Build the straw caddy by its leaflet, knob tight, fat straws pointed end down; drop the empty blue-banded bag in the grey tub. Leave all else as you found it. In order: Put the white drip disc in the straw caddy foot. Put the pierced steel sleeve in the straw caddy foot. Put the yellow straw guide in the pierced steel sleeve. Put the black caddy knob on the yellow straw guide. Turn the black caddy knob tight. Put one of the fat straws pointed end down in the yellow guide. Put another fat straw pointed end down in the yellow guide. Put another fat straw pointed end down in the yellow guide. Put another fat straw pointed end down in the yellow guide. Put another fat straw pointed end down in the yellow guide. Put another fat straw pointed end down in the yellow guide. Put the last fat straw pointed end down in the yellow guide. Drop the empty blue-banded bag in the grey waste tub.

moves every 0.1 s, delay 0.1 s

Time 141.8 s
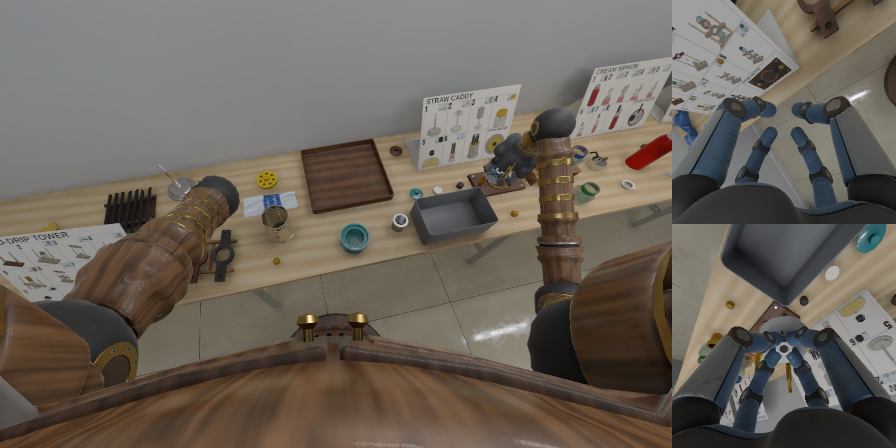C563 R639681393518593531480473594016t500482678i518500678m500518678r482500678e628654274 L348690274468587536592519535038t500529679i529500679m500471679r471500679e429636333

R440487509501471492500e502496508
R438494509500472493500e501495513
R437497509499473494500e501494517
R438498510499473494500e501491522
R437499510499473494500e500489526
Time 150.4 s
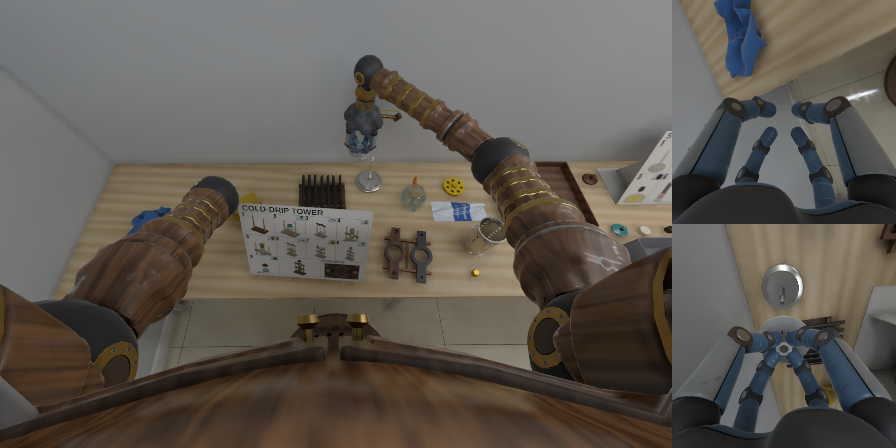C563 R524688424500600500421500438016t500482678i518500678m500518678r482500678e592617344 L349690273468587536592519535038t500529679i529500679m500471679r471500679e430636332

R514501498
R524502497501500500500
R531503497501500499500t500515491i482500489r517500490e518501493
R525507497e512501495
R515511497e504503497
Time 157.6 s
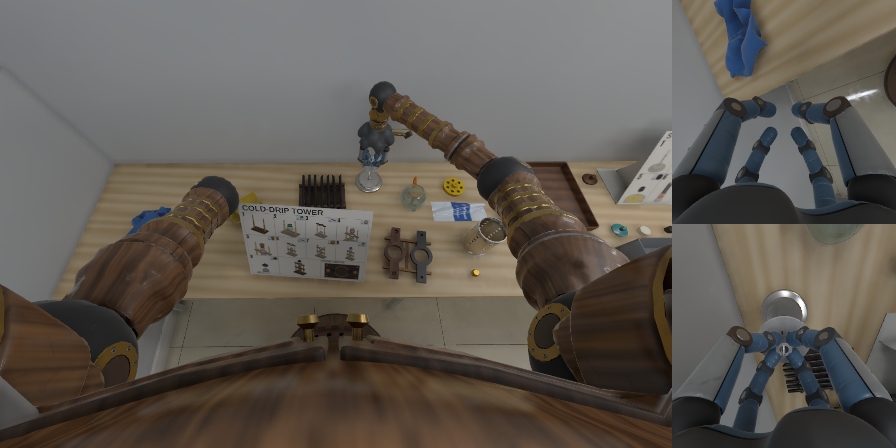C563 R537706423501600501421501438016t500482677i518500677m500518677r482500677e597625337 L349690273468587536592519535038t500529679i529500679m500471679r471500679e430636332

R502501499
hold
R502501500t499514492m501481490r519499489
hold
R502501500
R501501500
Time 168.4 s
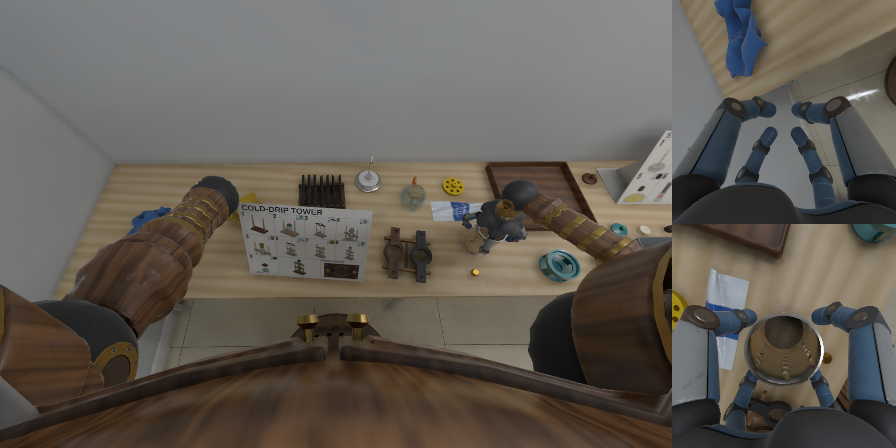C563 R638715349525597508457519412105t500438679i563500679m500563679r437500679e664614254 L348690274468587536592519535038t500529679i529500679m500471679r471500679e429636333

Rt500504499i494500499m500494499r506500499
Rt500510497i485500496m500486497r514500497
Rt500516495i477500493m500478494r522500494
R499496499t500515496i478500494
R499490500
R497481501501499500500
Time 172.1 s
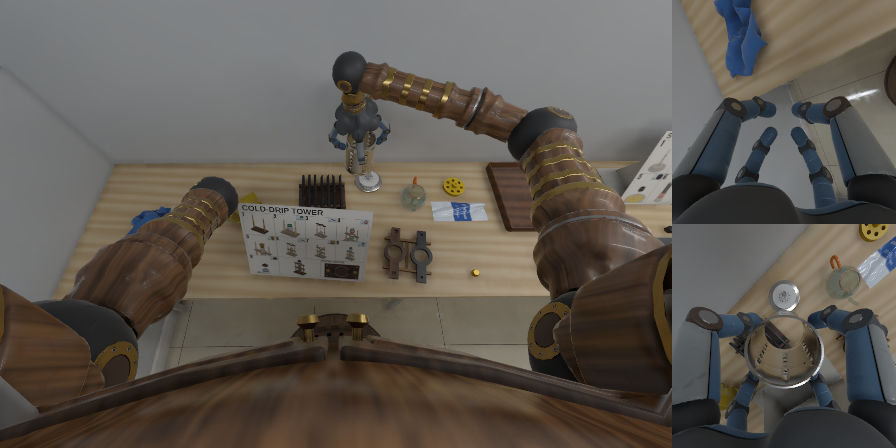C563 R522666406517597519506518402095t500443678i558500678m500558678r442500678e603600346 L348690273468587536592519535038t500529679i529500679m500471679r471500679e429636332

R503499499
hold
hold
hold
R505499503
R510500509
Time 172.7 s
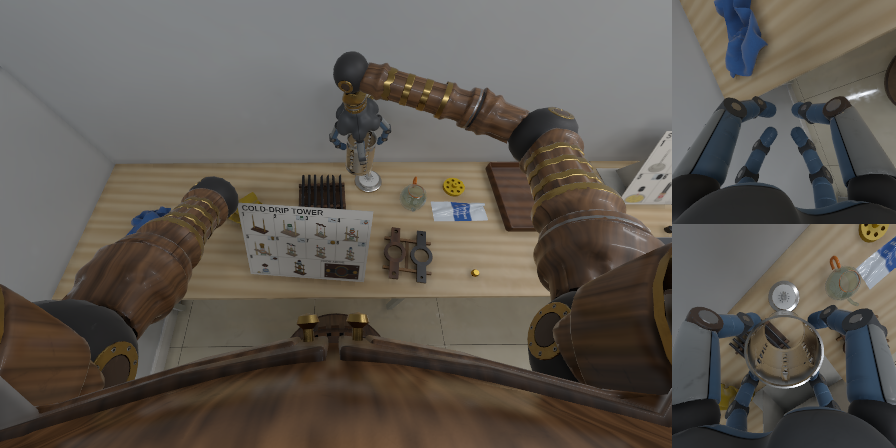C563 R522666406517597519506518402095t500443678i558500678m500558678r442500678e604601346 L348690273468587536592519535038t500529679i529500679m500471679r471500679e429636332

R518500518
R526500525
R529501529500500500500
R528504528
R519514519
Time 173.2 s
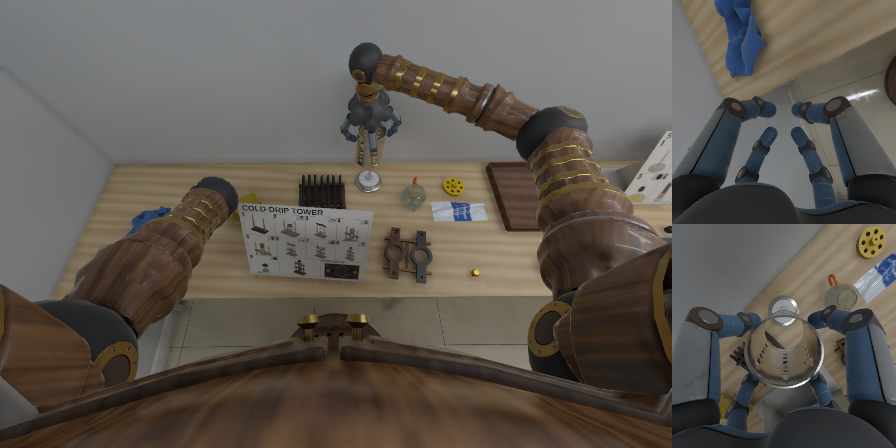C563 R533667417517597518506518402095t500443678i558500678m500558678r442500678e607599345 L348690273468587536592519535038t500529679i529500679m500471679r471500679e429636332

R509528508e497510498
R502543501e493518497
R500552498e491524495
R500554497
R500549498
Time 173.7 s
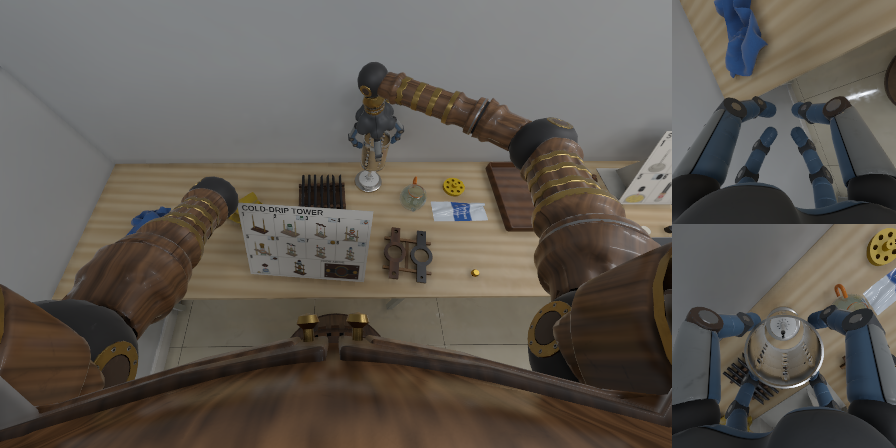C563 R538686423517597518506517402095t500443678i558500678m500558678r442500678e605606343 L348690273468587536592519535038t500529679i529500679m500471679r471500679e429636332

R500538498
R500527497
R500518497
R499513498500500501500
R500512498
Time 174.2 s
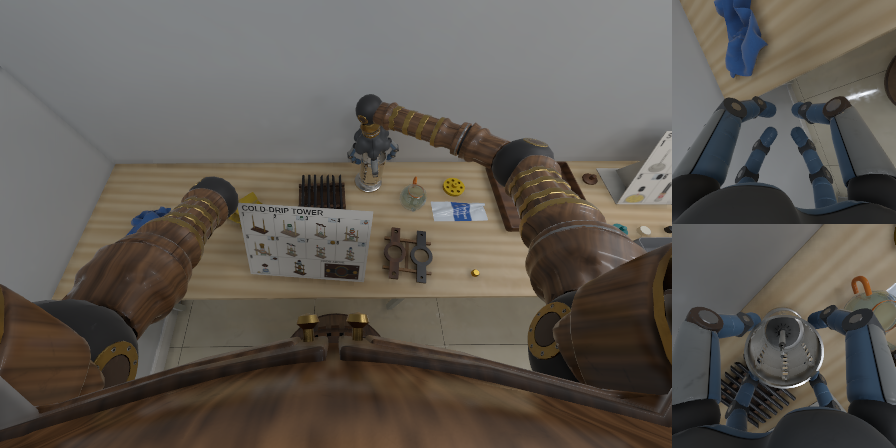C563 R538706423517597519506518402095t500443678i558500678m500558678r442500678e602615341 L348690273468587536592519535038t500529679i529500679m500471679r471500679e429636332

R501511499
R500509499
R500507499t500513497i479498495
hold
hold
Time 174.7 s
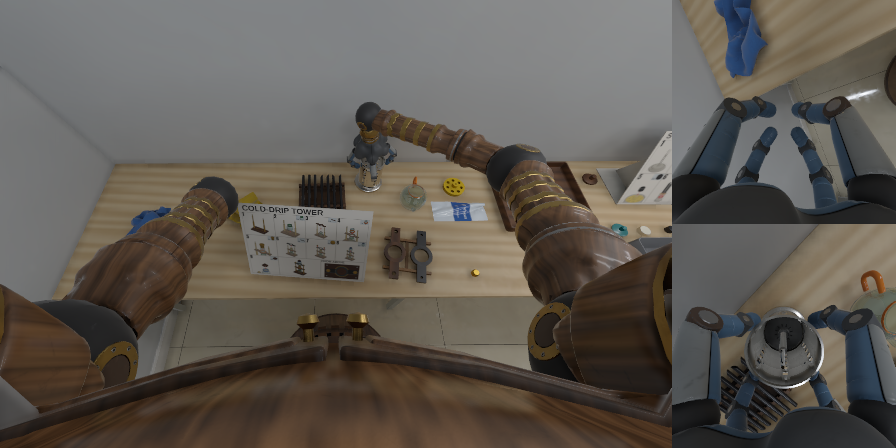C563 R538712423516597518506517402095t500443678i558500678m500558678r442500678e600618340 L348690273468587536592519535038t500529679i529500679m500471679r471500679e429636332

hold
R501501499t500510498i484498496m501484496r515500497
Rt500503499i495499499m500495499r505500499
Rt500499500i501500500m500501500r499500500
Rt500499500i501500500m500501500r499500500
Rt500498500i502500500m500502500r499500500
Rt500498500i502500500m500502500r498500500
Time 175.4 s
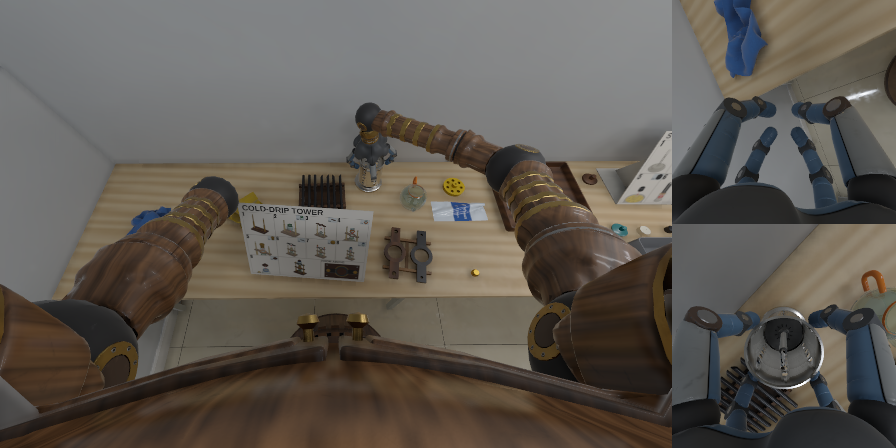C563 R538712423517597518506517402099t500441678i559500679m500560678r440500678e600618340 L348690273468587536592519535038t500529679i529500679m500471679r471500679e429636332

Rt500494500i506500500m500505500r495500500
Rt500489500i511500500m500511500r488500500
R501499498i511500500r488500500
Rt500493500r493500500
hold
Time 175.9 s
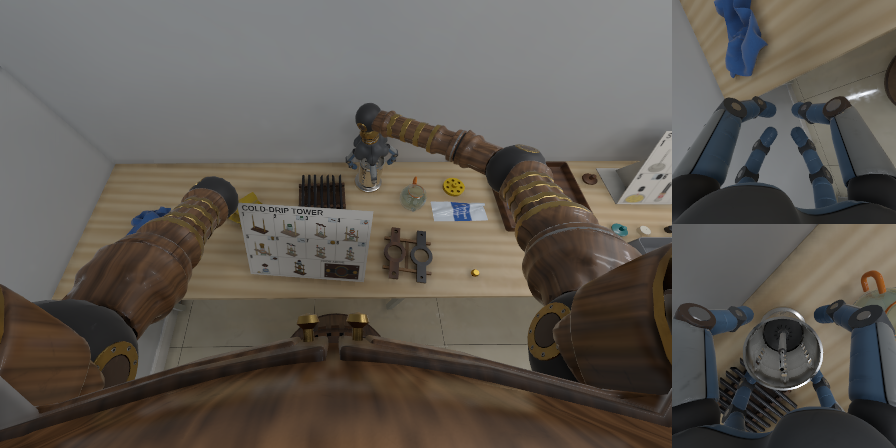C563 R538712423517597518506517402120t500430678i570500679m500570678r429500678e600619340 L348690273468587536592519535038t500529679i529500679m500471679r471500679e429636332

hold
R500498499m500501501r500500501
R500494499
R501489499
R501480499
R501471499e504485506
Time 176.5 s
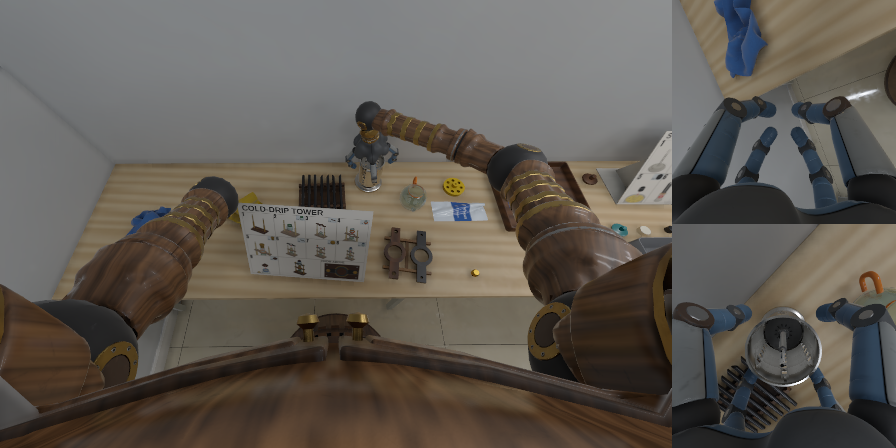C563 R538710423517597518506517402124t500428678i572500679m500572679r428500679e601618340 L348690273468587536592519535038t500529679i529500679m500471679r471500679e429636332

R500461500e505480508
R500456499e506480507
R500458499
R501464499
R501475499
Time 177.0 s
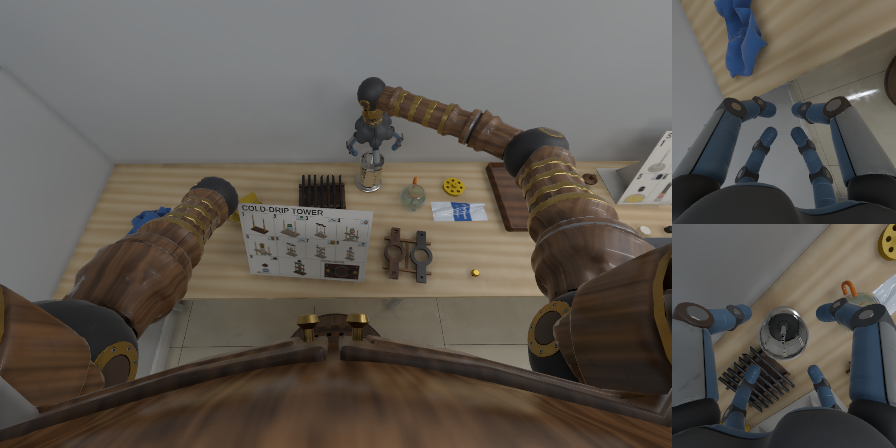C563 R538690423517597519506518402124t500428678i572500679m500572679r428500679e605608342 L348690273468587536592519535038t500529679i529500679m500471679r471500679e429636332

R501485500
R500493500
hold
hold
hold
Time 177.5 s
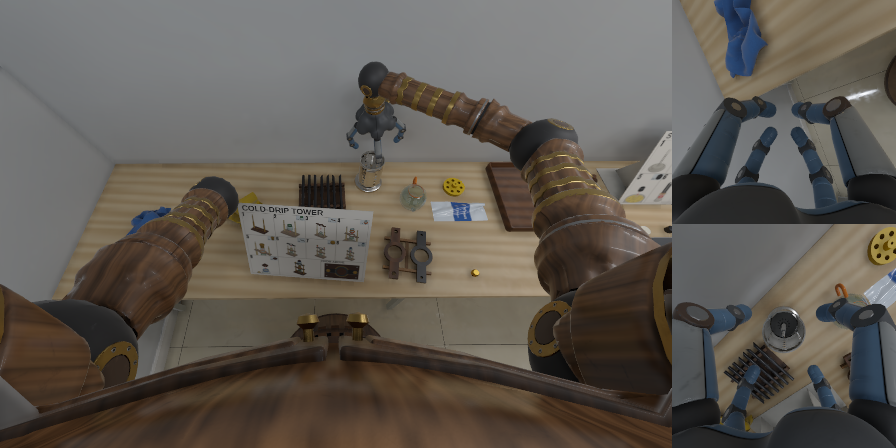C563 R538682423517597518506517402124t500428678i572500679m500572679r428500679e606605343 L348690273468587536592519535038t500529679i529500679m500471679r471500679e429636332

hold
R506501497502501501500t500506501i494500501m500495500r505500500
R514503495504502502500t500511501i489500501m500489500r511500500
R525505493506503505500t500512500i488500500m500488500r512500500
R536506491508504508500t500512500i488500500m500488500r512500500
R548506487509506509500t500513500i487500500m500487500r512500500e549516459
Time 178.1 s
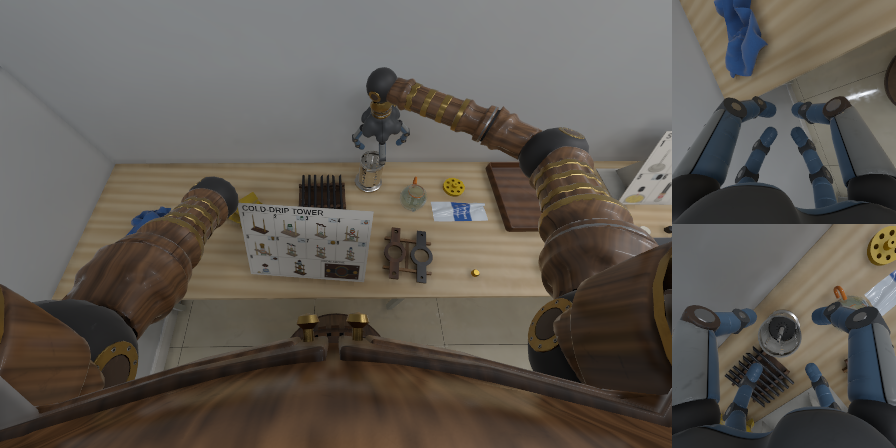C563 R544684422514596523503523403106t500438679i563500679m500563679r436500679e614608338 L348690273468588536592519535038t500529679i529500679m500471679r471500679e430636332

R555506485509507508500t500512500i488500500m500487500r512500500
R559504486507508507500t500513500i487500500m500487500r513500500
R559502486504508506500t500513500i487500500m500487500r513500500
R559500486502508505500t500513500i487500500m500487500r513500500
R558501485501508504500t500513500i487500500m500487500r513500500
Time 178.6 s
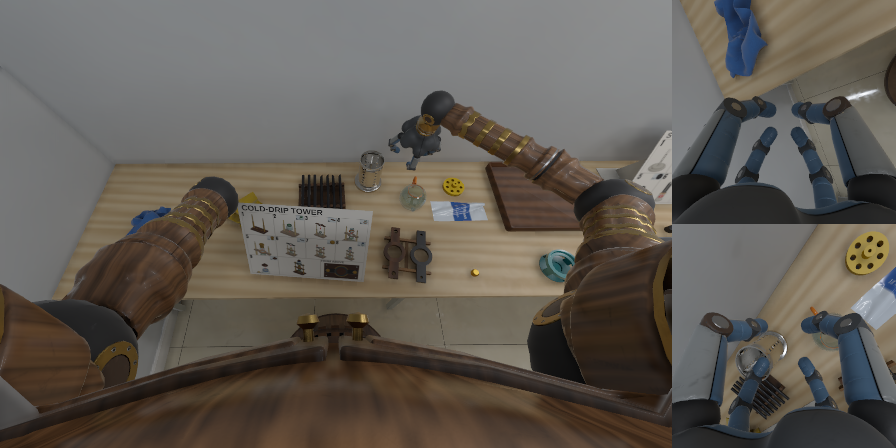C563 R573686416504593536485536408068t500457679i545500679m500545679r454500679e639616313 L348690273468587536592519535038t500529679i529500679m500471679r471500679e429636332

R558505486501508505500t500506499i488500499m500488499r513500499
R558511486501508506500t500506499i494500499m500493499r506500499
R555520487501509506500t500503500i495500500m500495500r506500500
R549529488501508507500t500505498i494500497m500494497r505500497
R543538489502508508500t500501500i498500500m500498500r502500500
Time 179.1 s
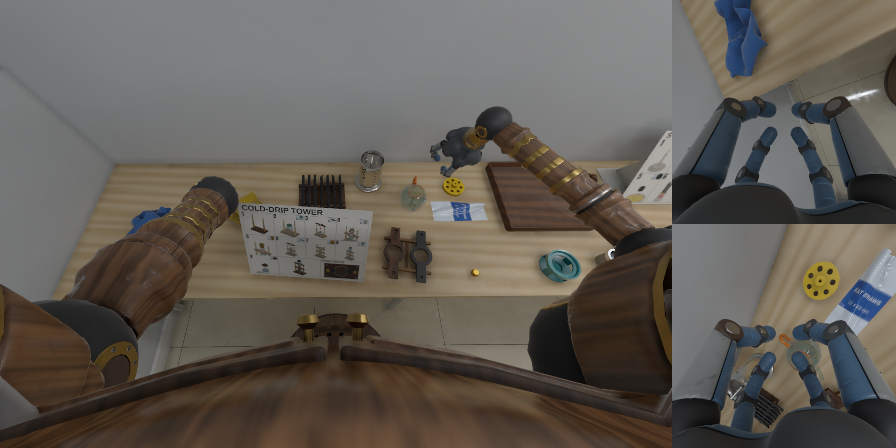C563 R605692409500593537467535412040t500470679i531500679m500530679r469500679e651621289 L348690274468587536592519535038t500529679i529500679m500471679r471500679e429636332

R536543491502507508500r501500500
R527540493502506507500
R520533494502505505500
R512522495502503503500
R507512496501502502500
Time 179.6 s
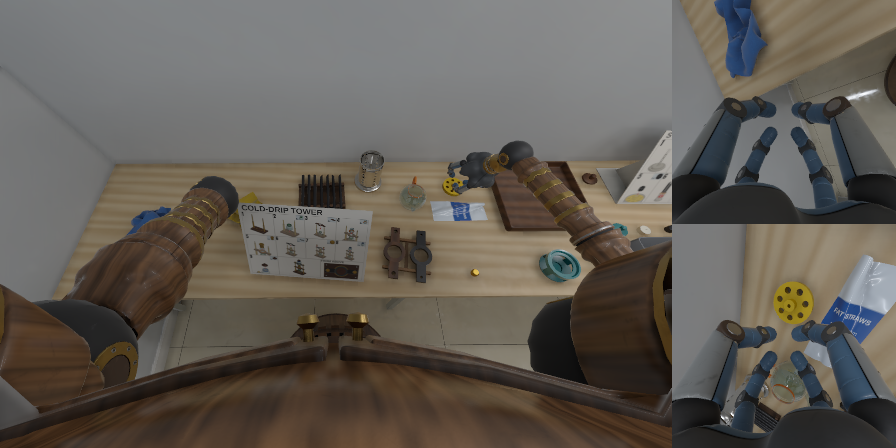C563 R623713405491591540452532418037t500471678i529500679m500529679r471500679e649632275 L348690274468587536592519535038t500529679i529500679m500471679r471500679e429636332

R503505498
hold
hold
hold
hold
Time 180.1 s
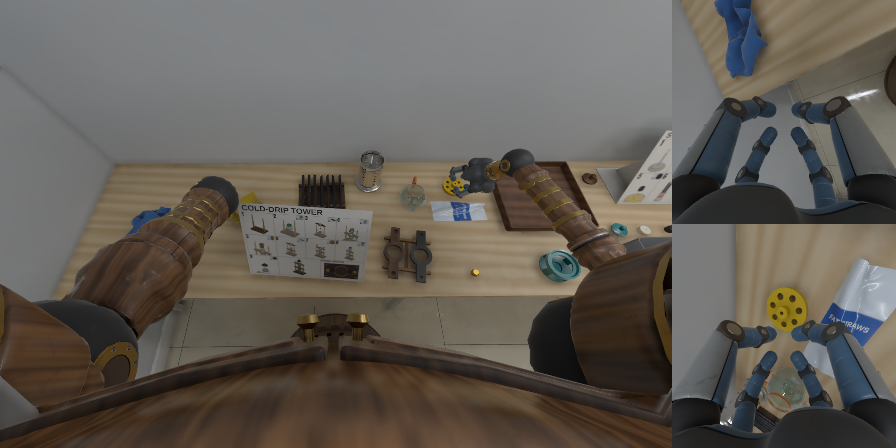C563 R626717404490591541450531419037t500471678i529500679m500529679r471500679e648634274 L348690274468587536592519535038t500529679i529500679m500471679r471500679e429636332

hold
R499498499
R498498499
R497498499
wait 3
R500500502498500499500
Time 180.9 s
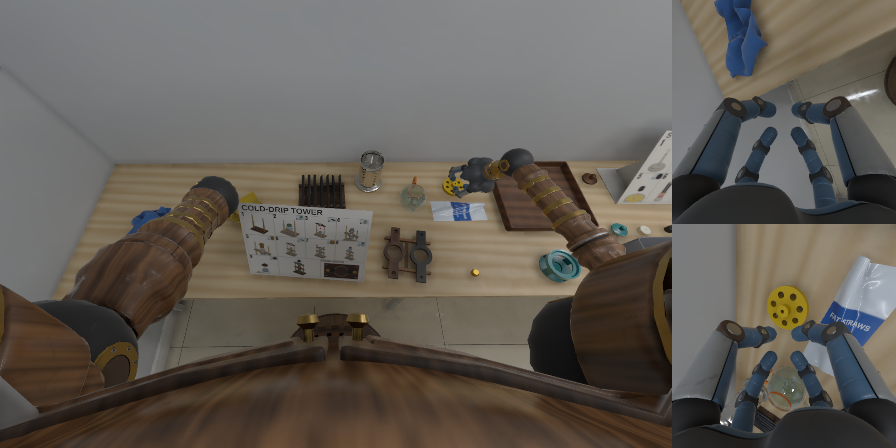C563 R625717404490591541450531419037t500471678i529500679m500529679r471500679e648634274 L348690274468587536592519535038t500529679i529500679m500471679r471500679e429636332

R501502505495500499500
R503506509491500498500
R505509513487500496500
R504511516484500496500e483485556
R504511517483500496500e475486561
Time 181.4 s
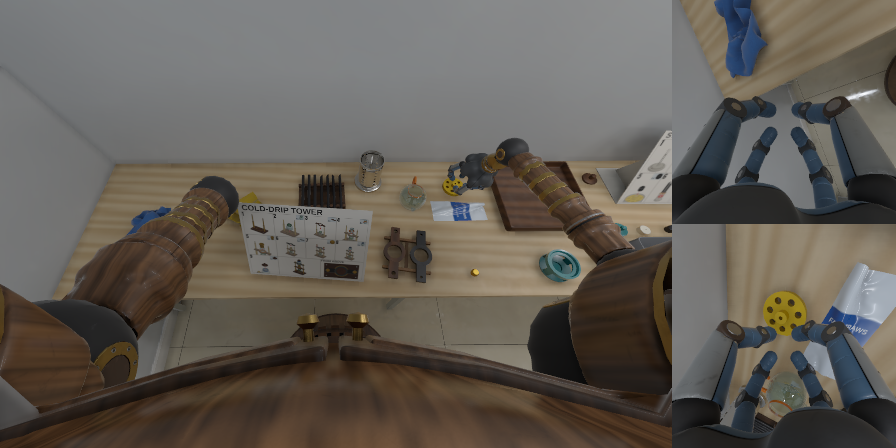C563 R627720408493596529451522416037t500471678i529500679m500529679r471500679e646629288 L348690274468587536592519535038t500529679i529500679m500471679r471500679e429636333

R503512516484500495500e470485561
R503514514486500495500
R502515509490500497500
R501516503
R501514499499500498500
